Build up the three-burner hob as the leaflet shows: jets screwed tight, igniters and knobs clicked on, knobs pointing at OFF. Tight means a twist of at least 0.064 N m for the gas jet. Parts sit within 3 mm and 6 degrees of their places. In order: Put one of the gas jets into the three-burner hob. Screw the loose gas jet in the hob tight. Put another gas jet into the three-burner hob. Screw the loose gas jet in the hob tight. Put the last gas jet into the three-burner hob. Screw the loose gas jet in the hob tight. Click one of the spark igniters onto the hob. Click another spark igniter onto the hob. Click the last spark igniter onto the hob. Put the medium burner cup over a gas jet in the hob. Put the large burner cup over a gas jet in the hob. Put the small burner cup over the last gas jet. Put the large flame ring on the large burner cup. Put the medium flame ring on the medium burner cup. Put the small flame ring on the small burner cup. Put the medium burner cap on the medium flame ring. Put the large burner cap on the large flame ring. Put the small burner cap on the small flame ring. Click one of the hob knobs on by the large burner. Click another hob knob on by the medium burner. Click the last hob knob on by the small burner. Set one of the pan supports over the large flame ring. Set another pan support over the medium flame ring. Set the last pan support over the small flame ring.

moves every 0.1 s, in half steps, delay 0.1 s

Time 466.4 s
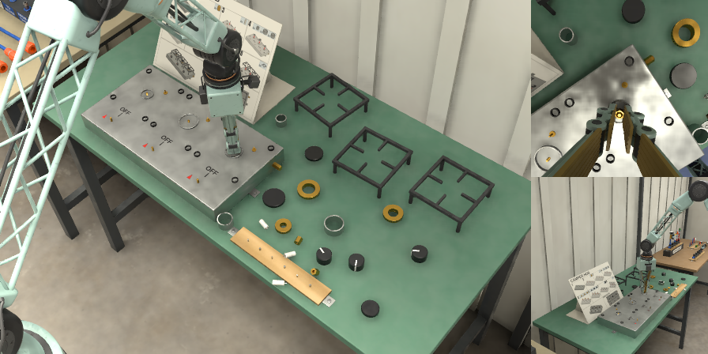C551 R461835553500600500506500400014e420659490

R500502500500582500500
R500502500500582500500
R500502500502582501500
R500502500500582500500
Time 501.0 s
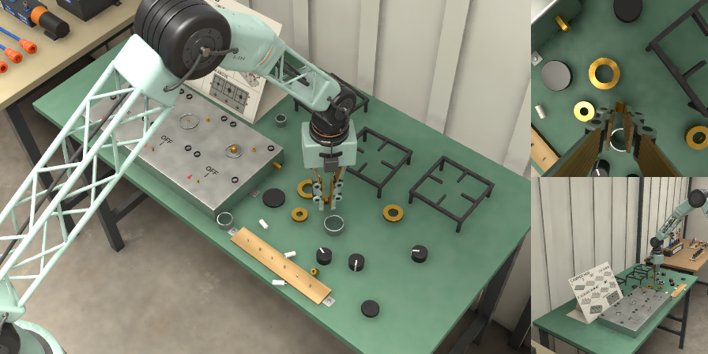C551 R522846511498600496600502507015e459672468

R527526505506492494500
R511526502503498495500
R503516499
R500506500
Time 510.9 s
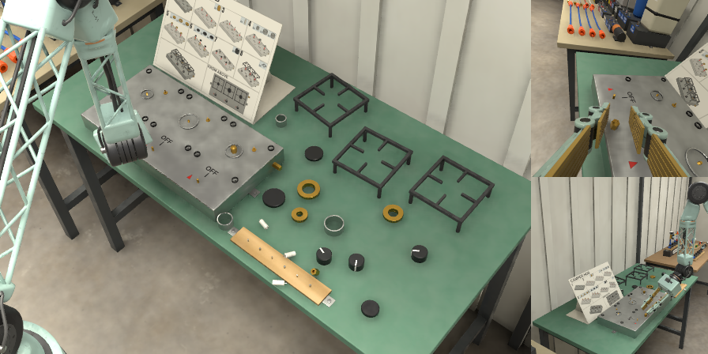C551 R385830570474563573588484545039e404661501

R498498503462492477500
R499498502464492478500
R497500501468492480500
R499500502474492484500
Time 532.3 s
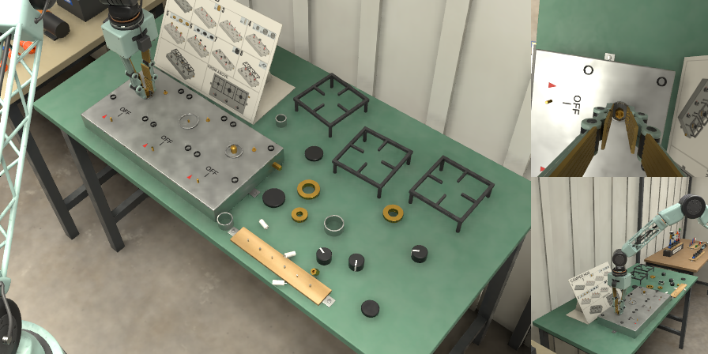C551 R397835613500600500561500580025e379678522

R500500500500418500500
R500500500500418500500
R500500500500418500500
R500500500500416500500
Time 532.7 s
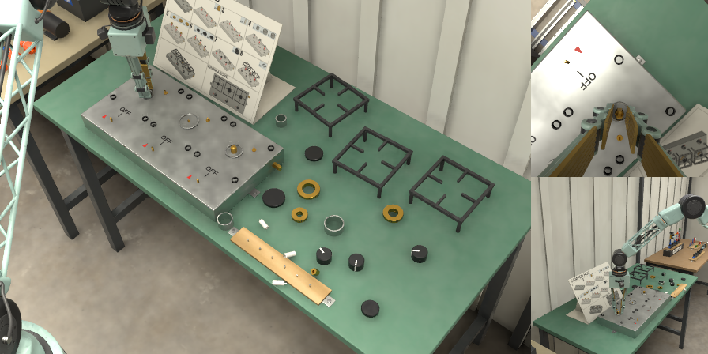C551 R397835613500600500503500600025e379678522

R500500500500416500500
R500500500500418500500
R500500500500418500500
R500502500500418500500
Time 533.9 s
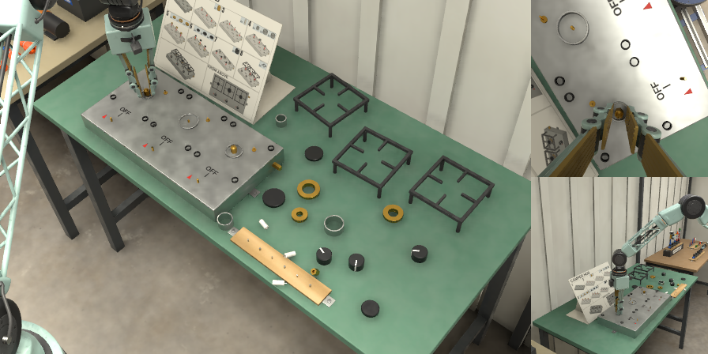C551 R396836613499600500404499473025e379678522

R500500500501418498500
R500500500500418500500
R500500500500418500500
R500500500500418500500
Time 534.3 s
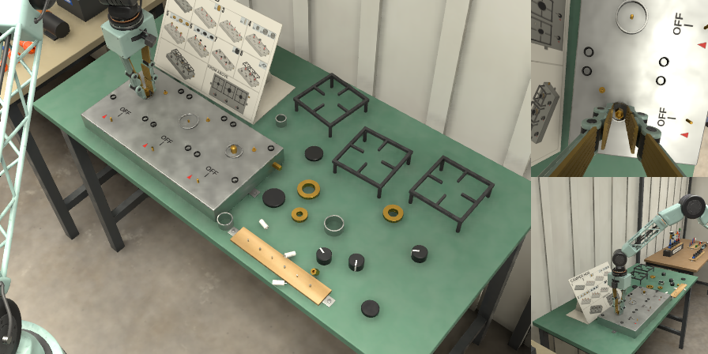C551 R397836613500600500437500422025e379678522

R500498500500418500500
R500500500500416500500
R500500500500418500500
R500500500500418500500
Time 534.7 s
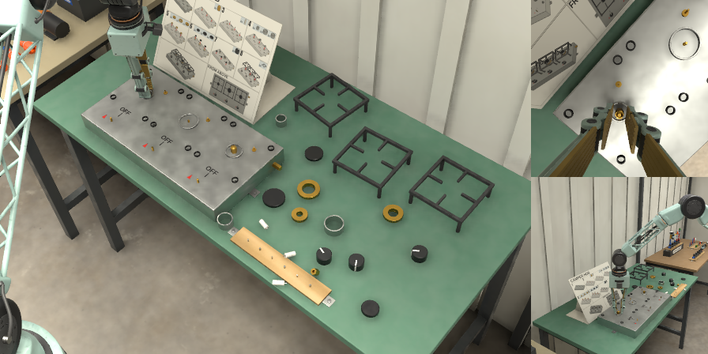C551 R397835613500600500495500400025e379678522

R500500500500418500500
R500500500500442500500
R500500500500476500500
hold
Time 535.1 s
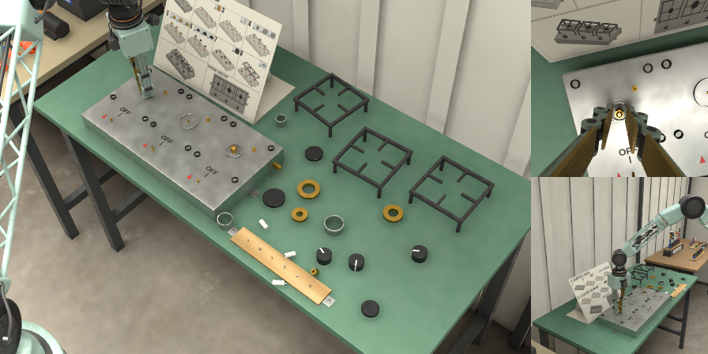C551 R397835613500600500548500412025e379678522

R500500500500502500475
hold
hold
hold
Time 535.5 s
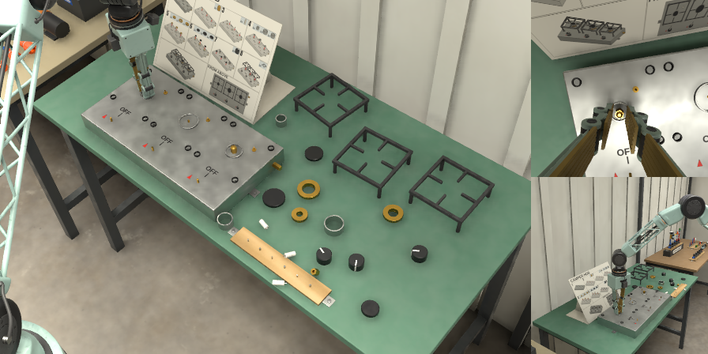C551 R397835613500600500550500413022e379678522

hold
hold
hold
R498500499500524500500
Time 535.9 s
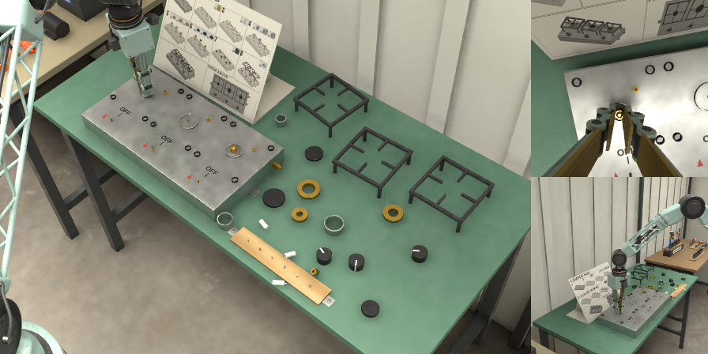C551 R397835613500600500550500413014e379678522

R500500500500558500500
R500500500500578500500
R500500500500582500500
R500500500500582500500
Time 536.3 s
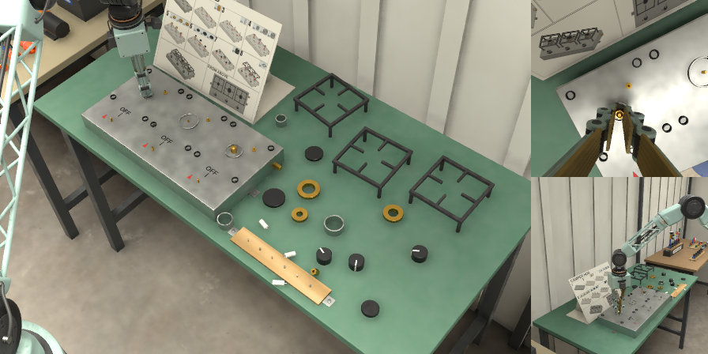C551 R397835613500600500516500401013e379678522

R500500500500582500500
R500500500500582500500
R500500500500582500500
R500500500500582500500
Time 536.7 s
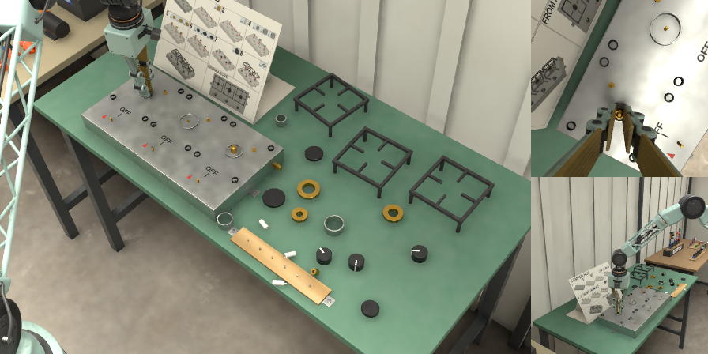C551 R397836613500600500455500411013e379678522

R500500500500584500500
R500500500500584500500
R500500500500582500500
R500500500500582500500
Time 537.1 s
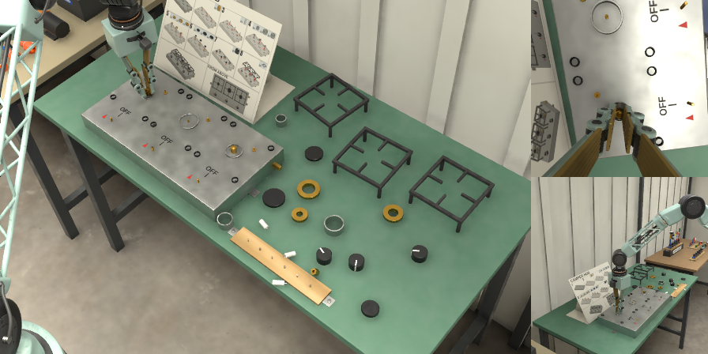C551 R397836613500600500411500454013e379678522

R500500500500582500500
R500500500500582500500
R500500500500582500500
R500500500499582502500
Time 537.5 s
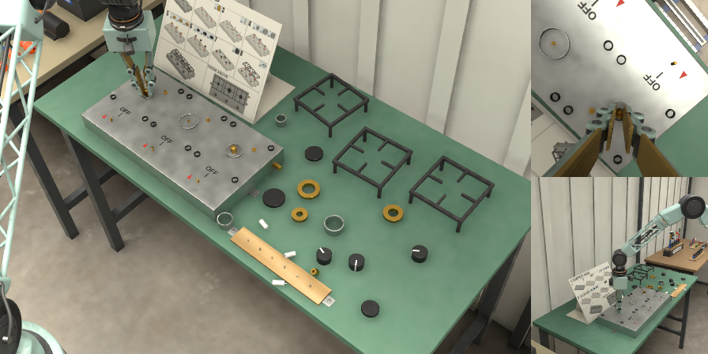C551 R397836613500600500401500514013e379678522

R500500500500582500500
R500500500500582500500
R500500500500584500500
R500500500500584500500
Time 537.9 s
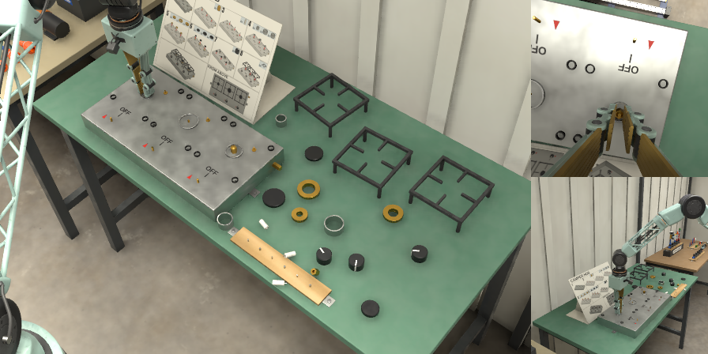C551 R397836613500600500427500569013e379678522

R500500500500582500500
R500498500499582502500
R500498500500582500500
R500498500500582500500
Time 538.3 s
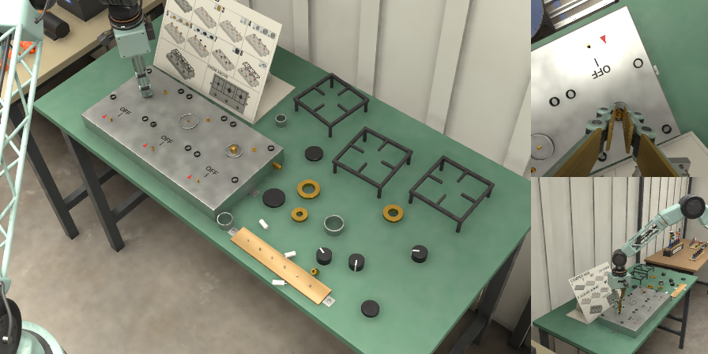C551 R397836613500600500482500598013e379678522

R500498500500582500500
R500498500500582500500
R500498500500584500500
R500498500499584502500
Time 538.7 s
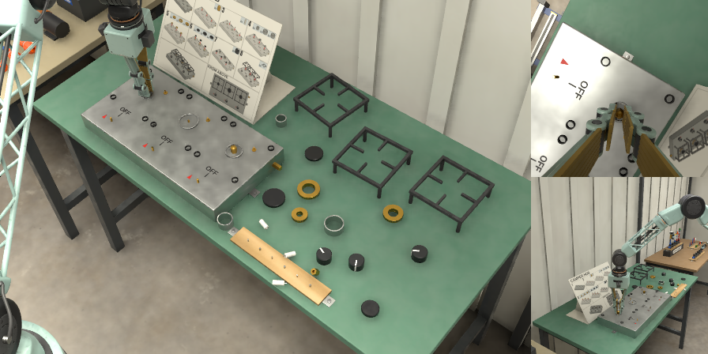C551 R397836613500600500542500591013e379678522

R500498500500582500500
R501498498500582500500
R500498500500582500500
R500498500500582500500
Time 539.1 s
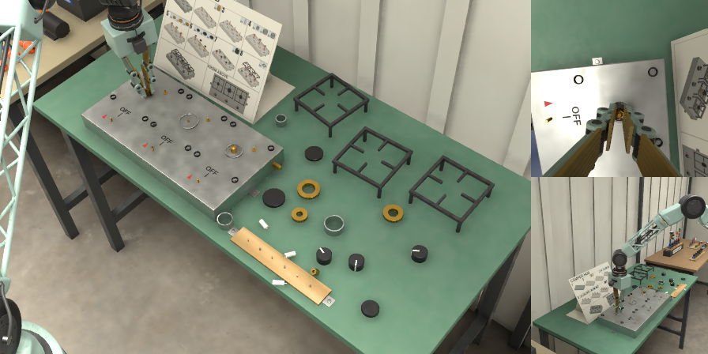C551 R397836613500600500587500549013e379678522

R500498500500574500500
R500498500499544502500
R500498500500516500500
hold
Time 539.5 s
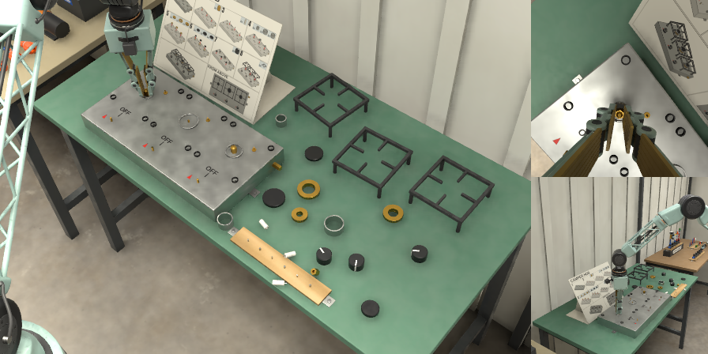C551 R397836613499600499600501501013e379678522

hold
hold
hold
hold
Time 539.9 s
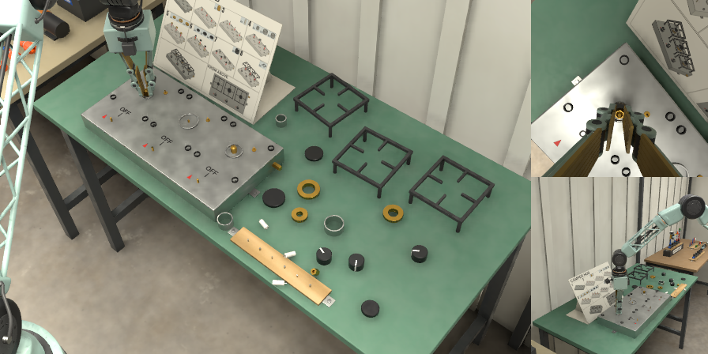C551 R397836613500600500600500499013e379678522

R500496500
hold
hold
R500496500500500500511
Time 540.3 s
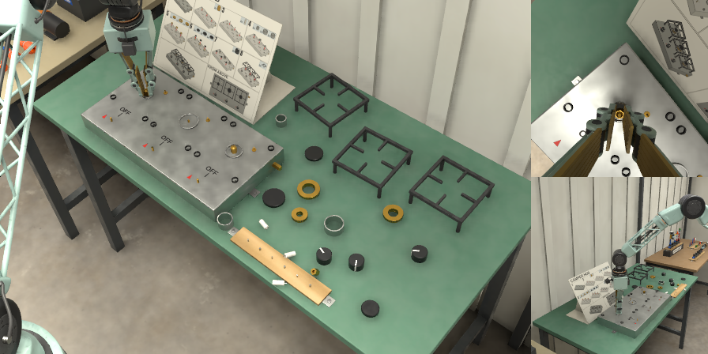C551 R397836613500600500600500499013e379678522

hold
hold
hold
R498502499500492500500
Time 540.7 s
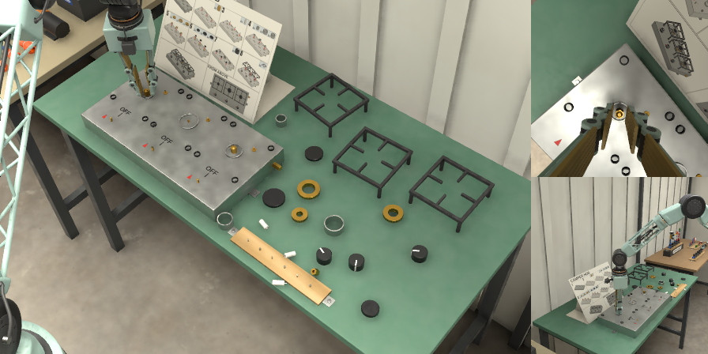C551 R397835613500600500600500499025e379677522

R499502497500462500500
R500500500500432500500
R502500501500418500500
R500500500500416500500
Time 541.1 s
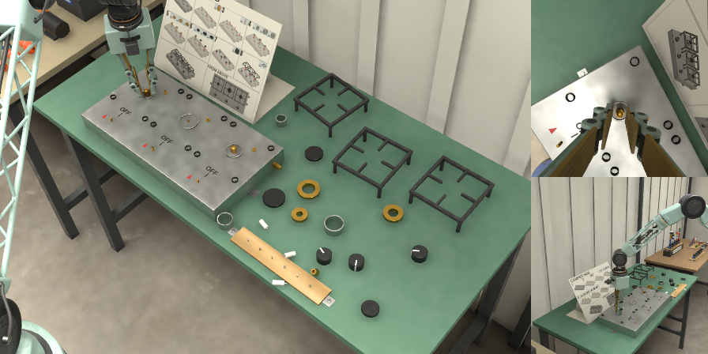C551 R397835613500600500597500526025e379677522

R500500500500418500500
R500500500500418500500
R500500500500418500500
R500500500500418500500
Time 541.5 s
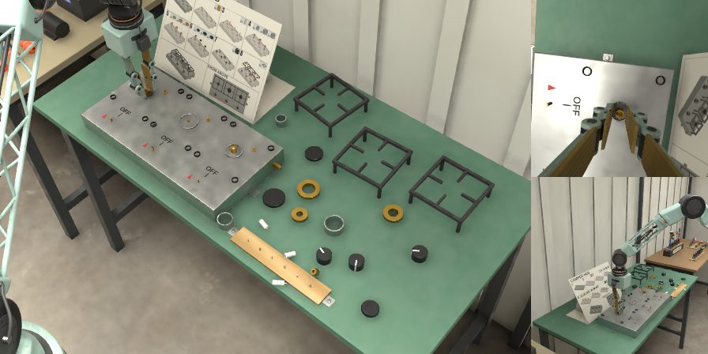C551 R397835613500600500563500578025e379677522

R500500500500418500500
R500500500500418500500
R500500500500418500500
R500500500500416500500
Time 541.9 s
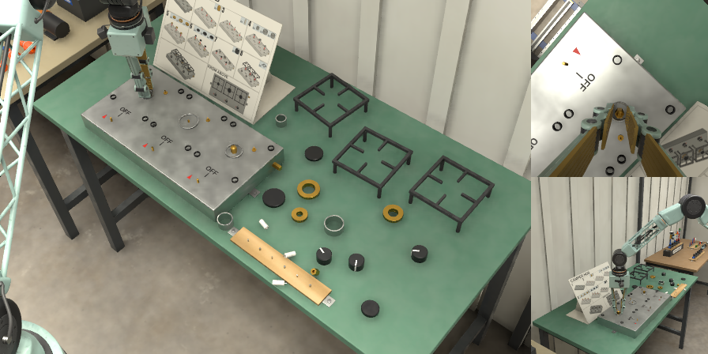C551 R397835613500600500506500600025e379678522

R500500500500416500500
R500500500500418500500
R500500500500418500500
R500500500500418500500
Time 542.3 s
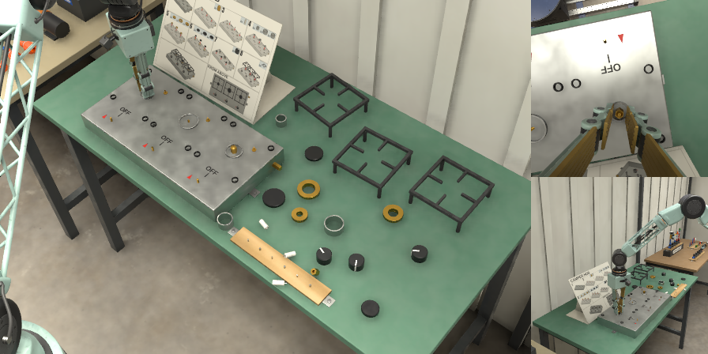C551 R397835613500600500446500584025e379678522

R500500500500418500500
R500500500500418500500
R500500500500418500500
R500500500500418500500
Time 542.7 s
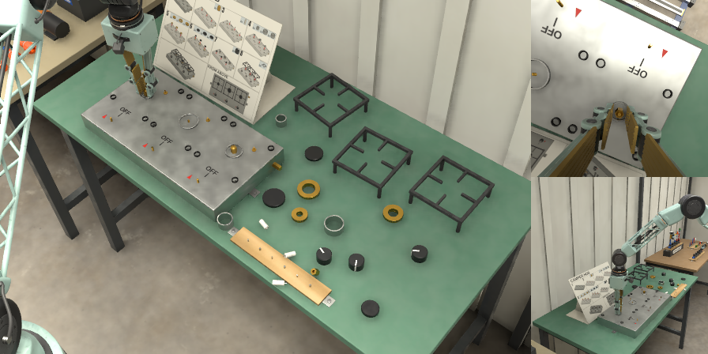C551 R397835613500600500407500537025e379678522

R500500500500418500500
R498500499502418501500
R498500499502418501500
R501500498500418500500
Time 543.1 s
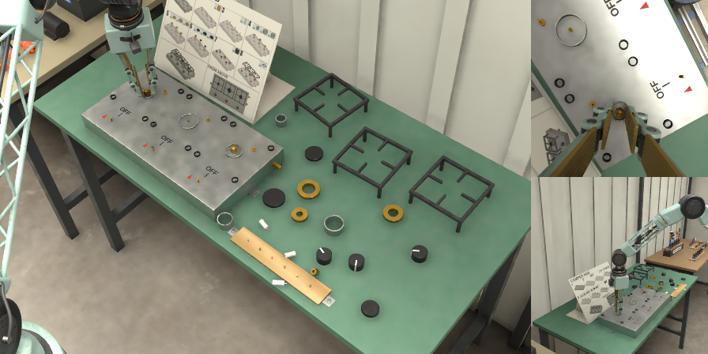C551 R396835613499600500403499476025e379678522

R502500501501416498500
R500500500501418498500
R500498500500418500500
R500500500500418500500
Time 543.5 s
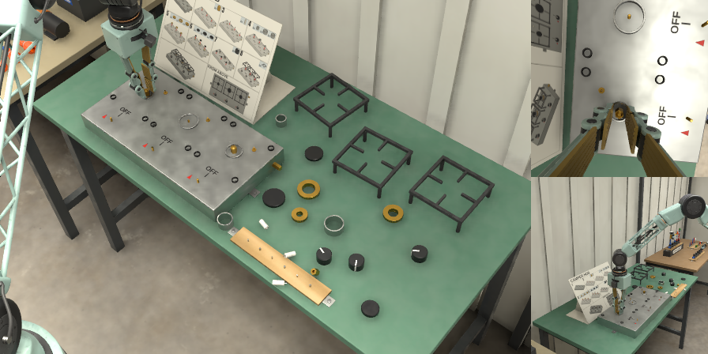C551 R397835612500600500435500424025e379677522

R500500500500418500500
R500500500500418500500
R502500501500418500500
R500502500500416500500
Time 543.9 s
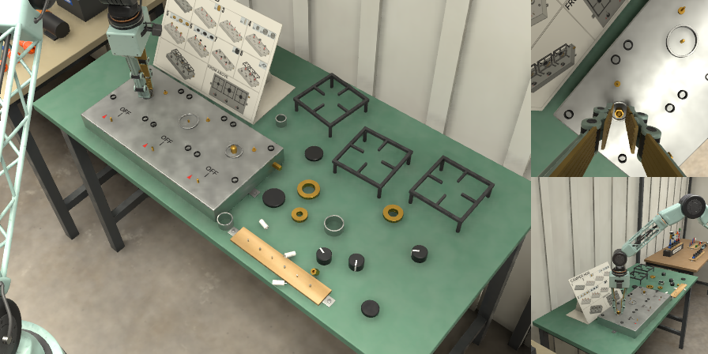C551 R397835613500600500491500400025e379677522

R498500499500416500500
R500500500500436500500
R500500500500470500500
hold
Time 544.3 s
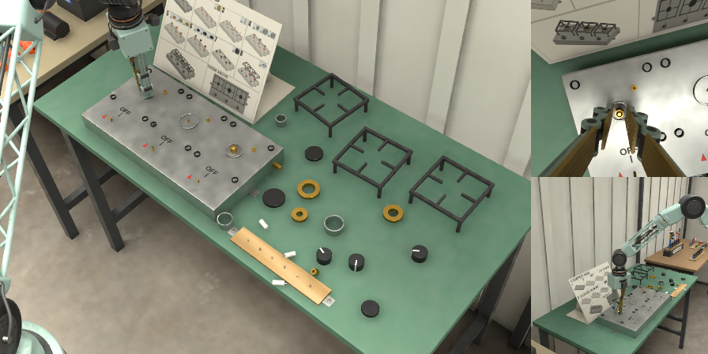C551 R397835613500600500547500412025e379678522

hold
R500500500500502500475
hold
hold
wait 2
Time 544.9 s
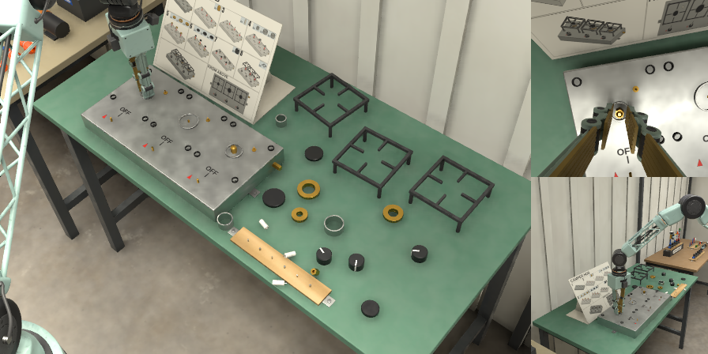C551 R397835613500600500550500413025e379678522

hold
hold
hold
hold
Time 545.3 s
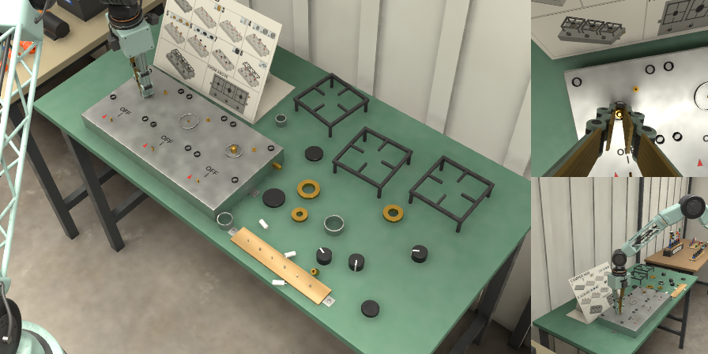C551 R397835613500600500550500413014e379678522

hold
R500500500500518500500
R500500500500552500500
R500500500500574500500
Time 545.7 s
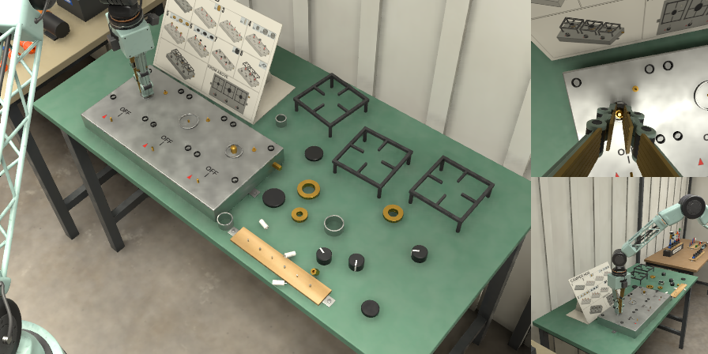C551 R397835613500600500545500411013e379678522

R500498500500582500500
R500498500500582500500
R500498500500582500500
R500498500500582500500
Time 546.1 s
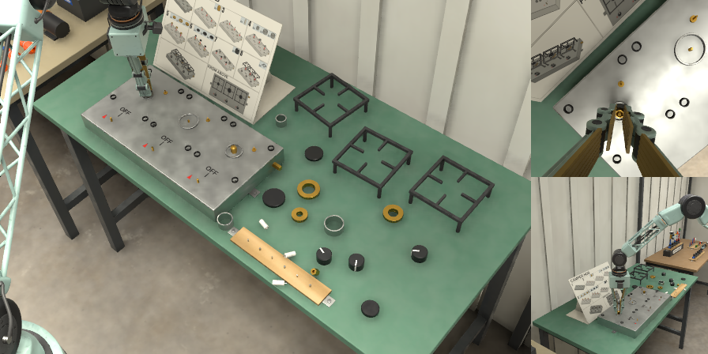C551 R397835613500600500488500401013e379678522

R500498500500584500500
R500498500500584500500
R500498500500582500500
R501498498500582500500
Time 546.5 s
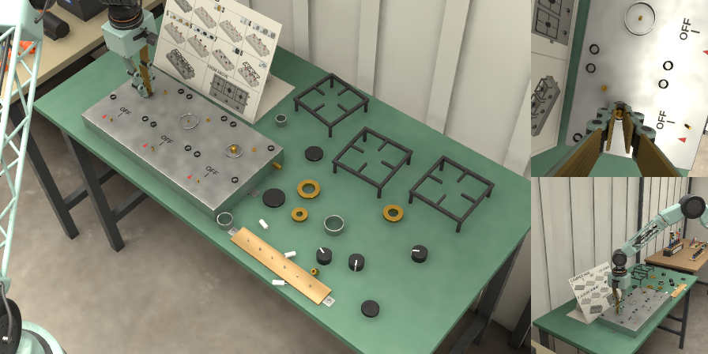C551 R397835613500600500432500427013e379678522

R501498498500582500500
R500498500500582500500
R500498500500584500500
R498498499500584500500
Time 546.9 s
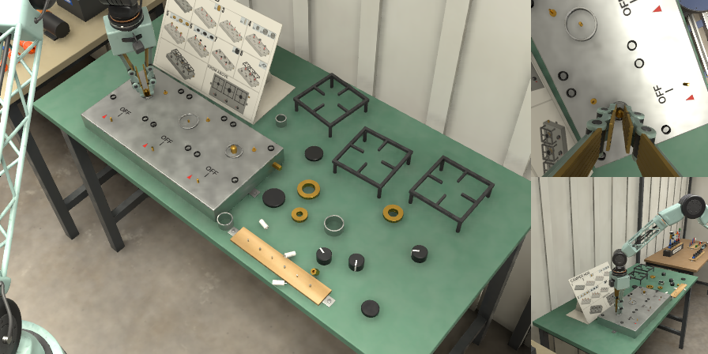C551 R397835613500600500402500480013e379677522

R500498500499582502500
R500498500499582502500
R501498498500582500500
R498498499500582500500
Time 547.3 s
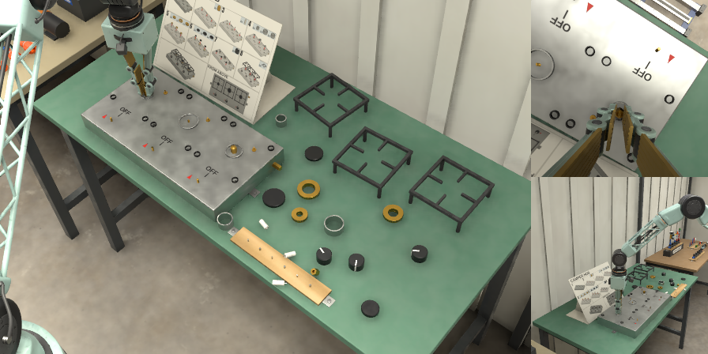C551 R397835613500600500409500541013e379678522

R498498499499582502500
R498498499499584502500
R498498499500584500500
R498498499500582500500
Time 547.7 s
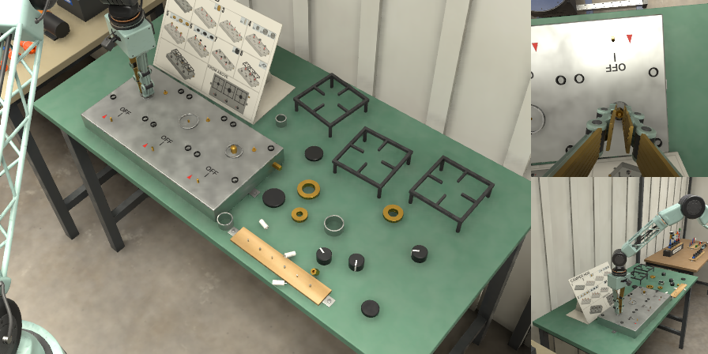C551 R397835613500600500450500587013e379678522

R498498499499582502500
R498498499500582500500
R500498500500582500500
R498498499499582502500
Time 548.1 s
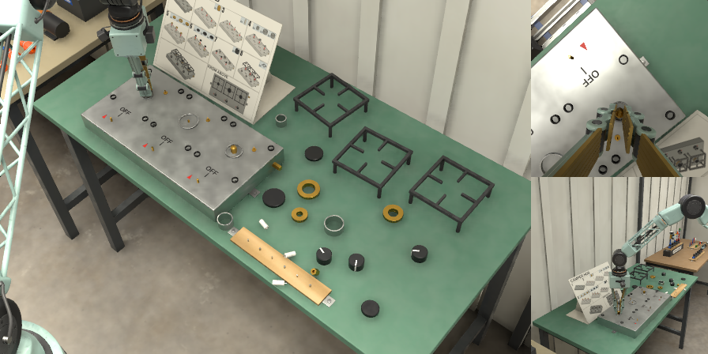C551 R397835613500600500510500600013e379677522

R500498500499582502500
R498498499500582500500
R498498499500582500500
R500498500500584500500
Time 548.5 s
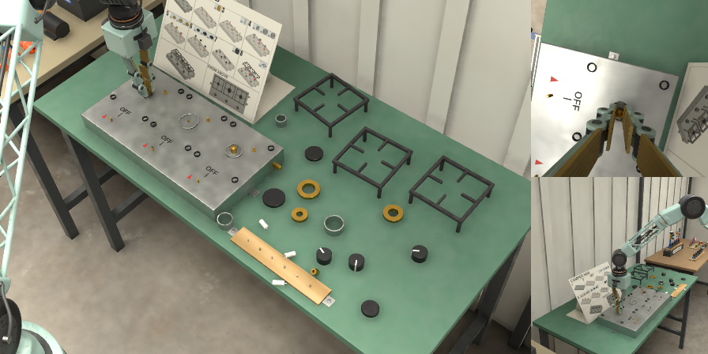C551 R397835613500600500566500575013e379678522

R500498500500584500500
R500498500500564500500
R500498500500534500500
hold
